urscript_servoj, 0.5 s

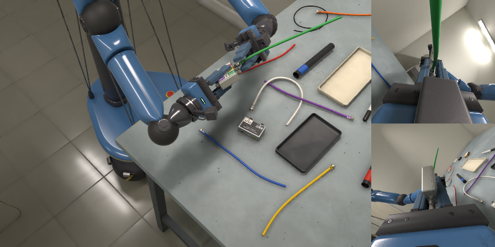R joints 20 25 48 94 -102 120, 568 -160 224, 16 98 12, 70 -3 -71, 24. L joints -14 22 48 113 -70 -69, 575 -106 227, 22 -95 24, -69 2 72, 21. Torso joints 775. Base. Camera 876 -720 932, -35 44 -83, 79 61 -1
servoj([0.3460, 0.4383, 0.8343, 1.6341, -1.7802, 2.0890]) # right
rq_move(190) # right
servoj([-0.2430, 0.3908, 0.8328, 1.9792, -1.2301, -1.2071]) # left
rq_move(197) # left
set_torso([0.775])
set_base([0.000, 0.000, 0.0000])

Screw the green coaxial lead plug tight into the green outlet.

servoj([0.3457, 0.4409, 0.8286, 1.6356, -1.7812, 2.0868]) # right
rq_move(253) # right
servoj([-0.2427, 0.4055, 0.7998, 1.9883, -1.2494, -1.2403]) # left
set_base([0.000, 0.000, 0.0002])
